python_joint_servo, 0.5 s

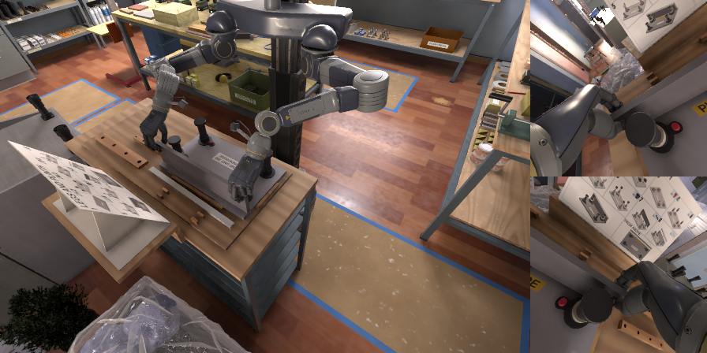R joints 52 73 -79 105 42 -81 55, 546 -219 970, 7 -1 -100, 99 -13 7, 9, tips 15 35 124, 23 59 125, 5 59 125, -10 43 56, -22 41 51. L joints 45 97 -99 91 67 -51 50, 600 182 973, 7 -1 -100, -99 13 -7, 9, tips 15 -35 124, 24 -59 125, 6 -59 125, -10 -43 56, -22 -42 51. Torso joints 559. Base. Camera 985 506 1605, -57 -35 -75, -48 88 -4
right.servo_j([0.911, 1.276, -1.373, 1.828, 0.739, -1.412, 0.956])
right.gripper.move(0.009)
right.move_thumb(0.015, 0.035, 0.124)
right.move_index(0.023, 0.059, 0.125)
right.move_middle(0.005, 0.059, 0.125)
right.move_ring(-0.010, 0.043, 0.056)
right.move_little(-0.022, 0.041, 0.051)
left.servo_j([0.791, 1.699, -1.719, 1.587, 1.162, -0.890, 0.875])
left.gripper.move(0.009)
left.move_thumb(0.015, -0.035, 0.124)
left.move_index(0.024, -0.059, 0.125)
left.move_middle(0.006, -0.059, 0.125)
left.move_ring(-0.010, -0.043, 0.056)
left.move_little(-0.022, -0.042, 0.051)
torso.move(0.559)
base.move(0.000, 0.000, 0.000)

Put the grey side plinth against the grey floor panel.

right.servo_j([0.913, 1.276, -1.374, 1.830, 0.741, -1.416, 0.957])
right.gripper.move(0.000)
right.move_thumb(0.018, 0.061, 0.113)
right.move_index(0.021, 0.045, 0.119)
right.move_middle(0.005, 0.045, 0.118)
right.move_little(-0.021, 0.041, 0.051)
left.servo_j([0.807, 1.685, -1.732, 1.614, 1.138, -0.889, 0.895])
left.gripper.move(0.000)
left.move_thumb(0.021, -0.076, 0.101)
left.move_index(0.019, -0.036, 0.115)
left.move_middle(0.005, -0.038, 0.114)
left.move_ring(-0.011, -0.042, 0.056)
left.move_little(-0.021, -0.041, 0.052)
